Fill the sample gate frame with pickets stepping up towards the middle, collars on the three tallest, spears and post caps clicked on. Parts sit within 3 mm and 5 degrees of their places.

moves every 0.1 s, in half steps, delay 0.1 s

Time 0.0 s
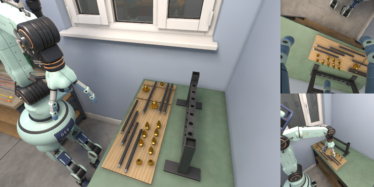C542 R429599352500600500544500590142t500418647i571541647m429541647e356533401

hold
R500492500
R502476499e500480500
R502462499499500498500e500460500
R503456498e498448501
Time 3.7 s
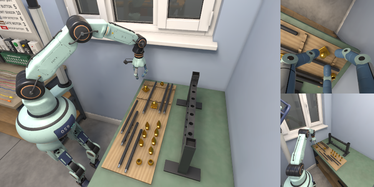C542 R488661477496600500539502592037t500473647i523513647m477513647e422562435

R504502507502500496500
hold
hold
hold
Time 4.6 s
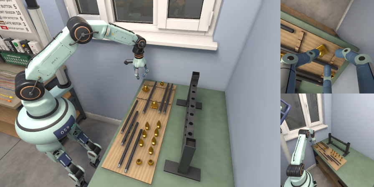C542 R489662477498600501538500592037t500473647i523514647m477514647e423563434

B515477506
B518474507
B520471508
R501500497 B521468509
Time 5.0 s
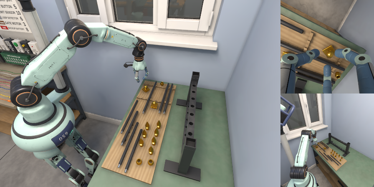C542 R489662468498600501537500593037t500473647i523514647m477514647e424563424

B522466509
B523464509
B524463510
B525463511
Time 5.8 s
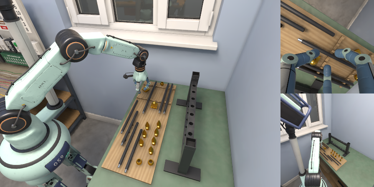C542 R491662438498600501531500595037t500473647i523514647m477514647e428563391

B520469509
B519471508
B517474507
B514478506
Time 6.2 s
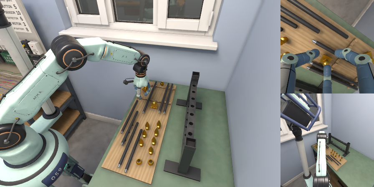C542 R492662425498600501529500596037t500473647i523514647m477514647e430563376

B512482505
B509486504
B506490503
B504494501
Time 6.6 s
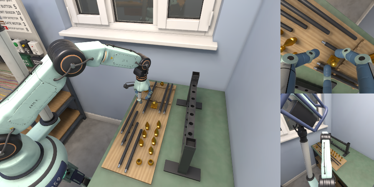C542 R493662418498600501527500596037t500473647i523514647m477514647e432563367

hold
hold
hold
hold
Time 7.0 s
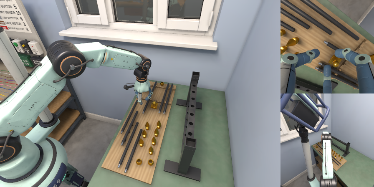C542 R493662416498600501527500596037t500473647i523514647m477514647e432563366

hold
hold
hold
R512506509502500499500
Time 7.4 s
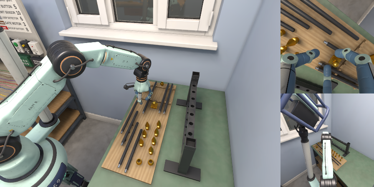C542 R493662416498600501527500596037t500473647i523514647m477514647e432563366

R528514521502500496500
R551526538503500494500
R568534551506502490500
R567540549507502489500
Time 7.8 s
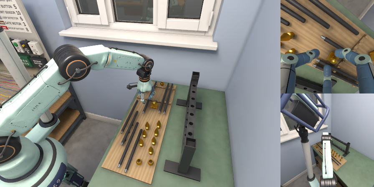C542 R499665421500600502527498596037t500473647i523514647m477514647e436570369

R558540541507502489500
R535530526504500491500
R517518513501500495500
R507508505
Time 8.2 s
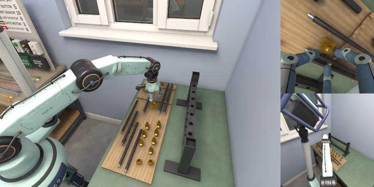C542 R511673430507600506528492596037t500473647i523514647m477514647e441586374

hold
R500500500502500499500
R500500500
hold
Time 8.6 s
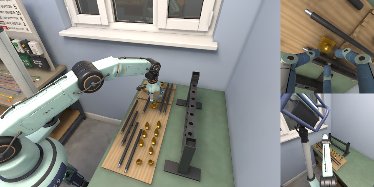C542 R512673430508599507528491596037t500473647i523514647m477514647e441587374

R500502500
R500510500
R501520502
R501532502
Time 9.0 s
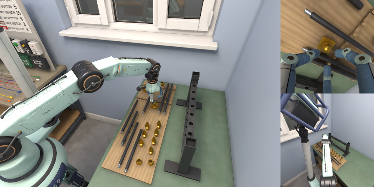C542 R512674430508599507528491596037t500473647i523514647m477514647e441588374

R501538502
R500538500
R500534500
R500524500
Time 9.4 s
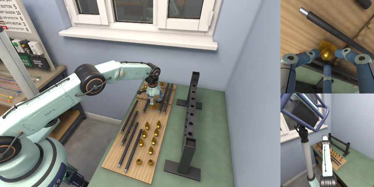C542 R512682430508599507528491596037t500473647i523514647m477514647e442592375

R500516500
R500510500
hold
hold
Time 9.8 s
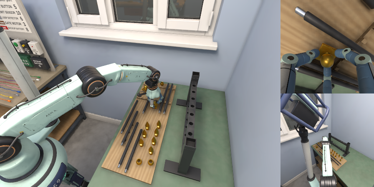C542 R512686430508599507528491596037t500473647i523514647m477514647e442594375

hold
Rt500505500i495497500m505497500
hold
Rt500505500
Rt500505500i495497500m505497500
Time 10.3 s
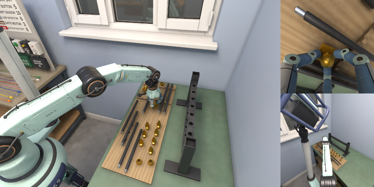C542 R512686431508599507528491596029t500477647i519511647m481511647e442594375

Rt500505500i495497500m505497500
Rt500500499i495497500m505497500
Rt500504499i496497498m505497498
Rt500510495i488493493m512493493
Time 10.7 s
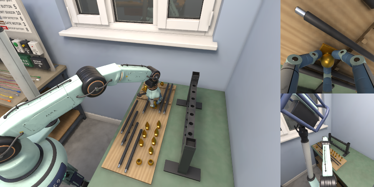C542 R512686431508599507528491596024t500478647i517510648m483510648e442594375

Rt500517492i482490488m519489488
R500500500t500519491i480489488m520489487
Ri482489489m519490489
Ri482490490
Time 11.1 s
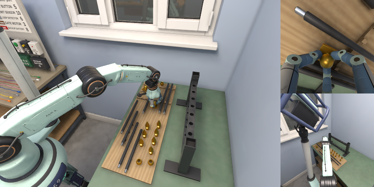C542 R512686430508599507528491596021t500479647i515508646m485508646e442594375

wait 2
R500494500
R500484500
R502468492500504500500
R505452481499510503500
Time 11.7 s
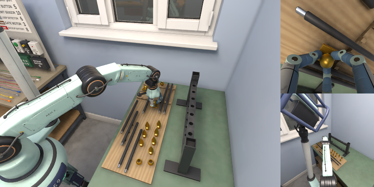C542 R512685431508599507528491596021t500479647i515508646m485508646e442593375

R513436458497522506500i483489490m518490490
R522426434496534509500
R527422411497542511500
R530424395495546512500
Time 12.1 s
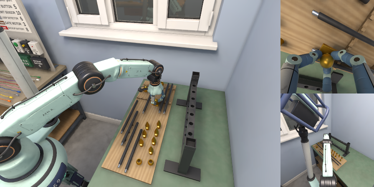C542 R515672422505600505543494590021t500479647i515508646m485508646e443586370

R532428390494546510500
R532428390495546507500
R531428388497546506500
R529430389496548505500
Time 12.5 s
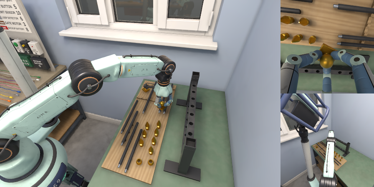C542 R522655398499600501571500570021t500479647i515508646m485508646e446577358

R529430389495548503500
R529430389497548502500t500519490i484488490m517490490
R528432387497548499500
R526430388499548498500
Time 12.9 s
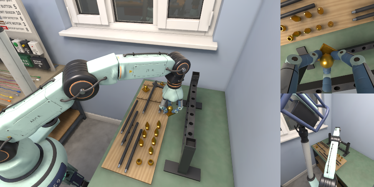C542 R528640374497600500592503539021t500479647i515508646m485508646e447571346

R525430389500548496500
R524430388499548494500
R524436388499548494500
R524446392501548493500
